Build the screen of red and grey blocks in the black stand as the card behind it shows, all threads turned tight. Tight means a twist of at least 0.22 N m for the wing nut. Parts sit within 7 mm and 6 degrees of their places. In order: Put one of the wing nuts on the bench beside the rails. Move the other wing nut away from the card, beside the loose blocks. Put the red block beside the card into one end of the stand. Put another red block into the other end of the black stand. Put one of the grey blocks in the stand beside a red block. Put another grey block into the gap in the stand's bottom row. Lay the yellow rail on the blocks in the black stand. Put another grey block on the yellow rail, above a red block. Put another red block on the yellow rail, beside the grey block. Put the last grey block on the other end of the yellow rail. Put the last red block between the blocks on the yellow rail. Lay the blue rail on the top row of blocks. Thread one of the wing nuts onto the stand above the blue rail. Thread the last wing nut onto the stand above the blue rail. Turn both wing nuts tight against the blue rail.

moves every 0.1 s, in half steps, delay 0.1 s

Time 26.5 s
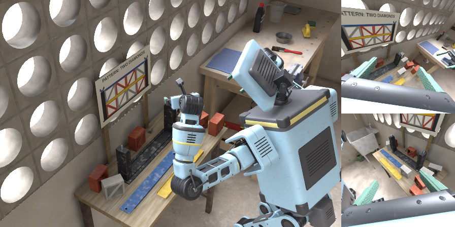C539 R584772645426558467457496590110e663799695 L513736571481546587597496523110e518778485

hold
R500494500 L501494498
R501478498502500501500e510472500 L502478497502500501500e504480495
R502458497e521448499 L504460495e504464495
R502444497502500501500e524434496 L504446495502500501500e509448489
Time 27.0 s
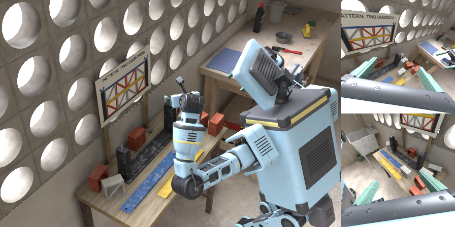C539 R585768645425558467457495590110e663797695 L513733570481545587597496523110e519776484

R501442498e521434493 L502442497e518434481
R501444498502500501500e519436492 L502444497e519434479
R501450498e521442489 L501450498502500501500e518440481
R500460500e523452487 L500458500e515450484
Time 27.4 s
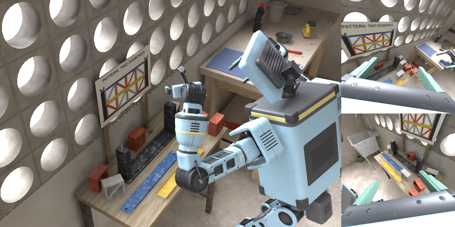C539 R585754644425558468457494590110e668779693 L514719570481544588597497523110e523759479

R500466500498500499500e524456486 L499466502500500500500e516450482
R498474503e526462482 L496474505498500499500e515454484
R496490505497500498500e528474481 L494490508497500498500e509468489
R496506505e517494491 L493506509
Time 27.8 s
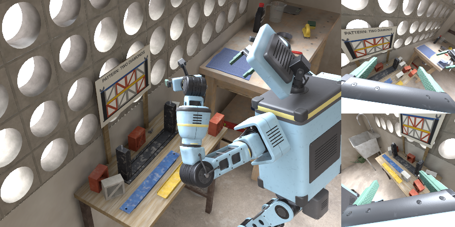C539 R585748644425558467456495590110e674770690 L513713570481545587597496523110e526750476

R496510505
hold
R501490498
hold
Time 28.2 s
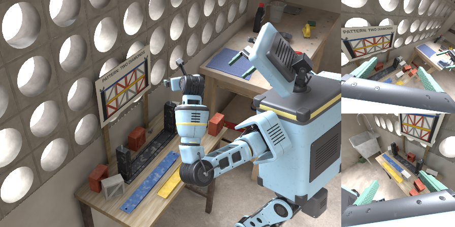C539 R584750645426558467456496590110e674771690 L513714571482545587597496523110e526750476

B502501502
B510505508
B522510517
L490502503 B534516527
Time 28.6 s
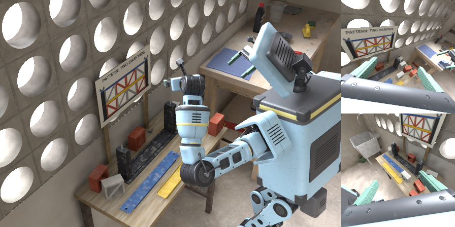C539 R579749645426558465454495589110e667771692 L510713569479545587597497525110e524750475

B544521535
B551525541
B555527544
B556528545
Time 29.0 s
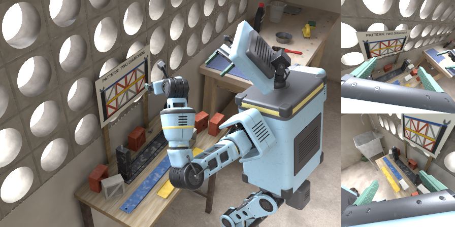C539 R547750646431558457444496583110e630771703 L487714563469545584593496536110e513750470

B554527543
B549525540
B542521535
B533516527
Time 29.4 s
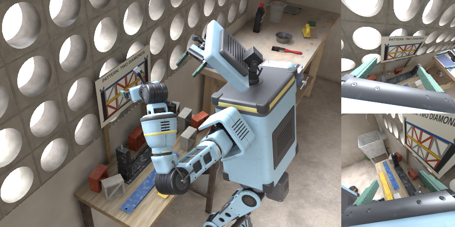C539 R517750643437558449435496576110e598771708 L466714554460545580589496546110e505750466

B522511518
B510505508
hold
hold
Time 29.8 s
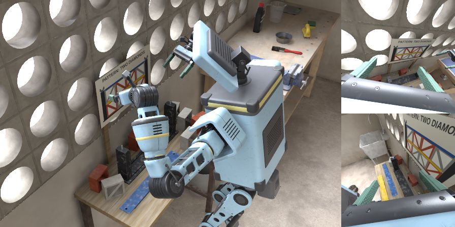C539 R505750641439558446432496573110e579771710 L458714549457545578586496550110e500750462

hold
hold
hold
hold
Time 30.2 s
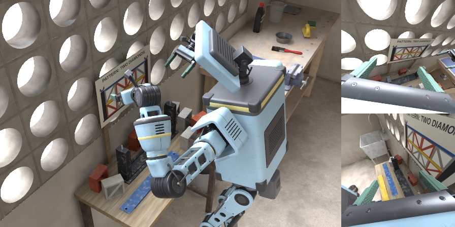C539 R507750641439558446432496573110e580771710 L460714549457545578586496550110e501750462

hold
hold
L497508500497500500500
L486528502490504500500
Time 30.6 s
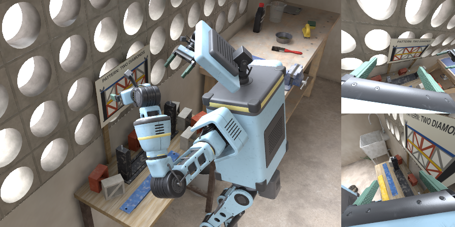C539 R507750641439558446432496573110e580771710 L460714549457546578586497550110e500750462

L474556505481510498500
L465588506473516499500e471532521
L460620509463522499500e458552531
L462644513454532497500e459552534
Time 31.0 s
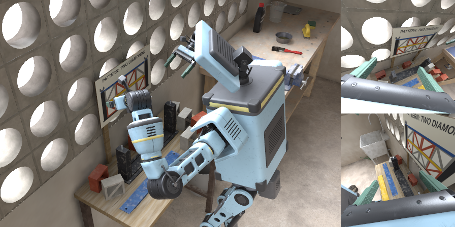C539 R507750641439558446432496573110e580771710 L454729550464558573591503542110e498754464

L475658516450540496500e465548536
L489664517450548496500e462552542
L502654517451554495500
L514650518453556492500
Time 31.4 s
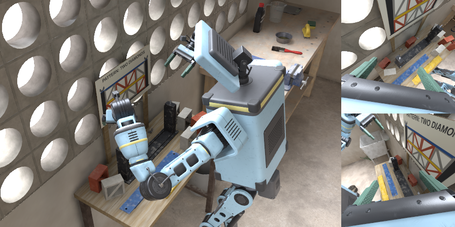C539 R507750641439558446432496573110e579771710 L449767554490585552599510503110e487768475

R500496500 L520620513462554493500
L524598508469548494500
L521572506477538494500
L515542504485524496500
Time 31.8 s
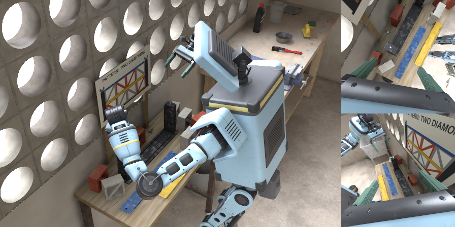C539 R507750641439558447432496573110e579771710 L453789557509595530594502466110e482776483

L506518502494510498500
hold
hold
R512516520502500497500 L509498505500488500493e505488491
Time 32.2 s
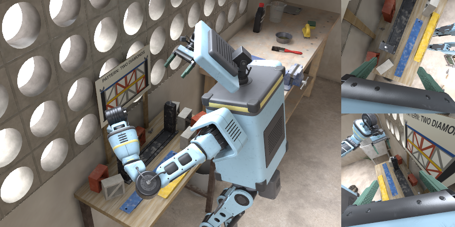C539 R507750641439558446432496573110e579771710 L454791557511596527592500462110e482777484

R527534544505498494500 L517496511500476500484e507480485
R542548563507496491500 L525500527502470501500e503488492
R549558574509496489500 L531512542503466500490
R549562577510496487500 L531524557503464500500
